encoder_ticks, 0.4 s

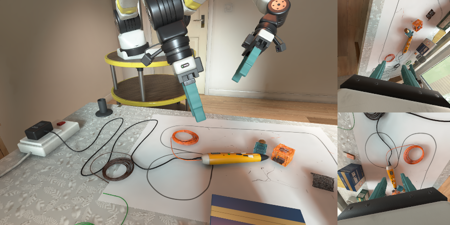R joints 7 56 -5 63 12 43 95, 828 -232 131, 32 16 -93, -88 42 -23, 47. L joints 7 53 9 78 43 49 20, 752 -7 177, 17 -72 -67, 74 -36 57, 52. Camera 1188 -504 368, -79 41 -46, 48 88 -4
2128,2685,1989,2769,2180,2532,3134,47,2133,2645,2147,2938,2543,2602,2271,52

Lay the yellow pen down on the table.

2127,2674,1987,2779,2180,2538,3134,47,2133,2645,2147,2939,2543,2601,2271,52
